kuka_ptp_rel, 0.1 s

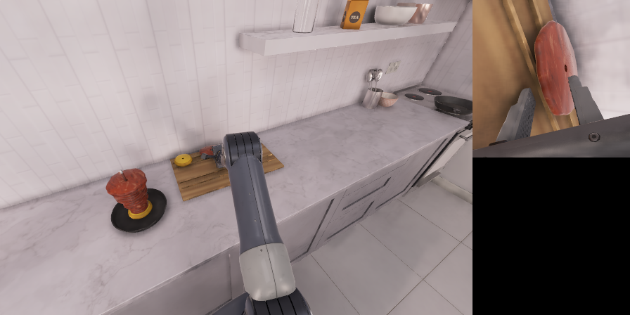R joints 15 67 60 -61 -12 144, 805 -163 46, 86 -5 -51, 51 -3 86, 41. Torso joints 579. Base. Camera 18 114 701, 69 -36 -63, -46 -89 0

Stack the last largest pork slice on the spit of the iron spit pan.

PTP_REL {A1 -0.04, A2 0.20, A3 -0.46, A4 -0.92, A5 0.16, A6 0.97}
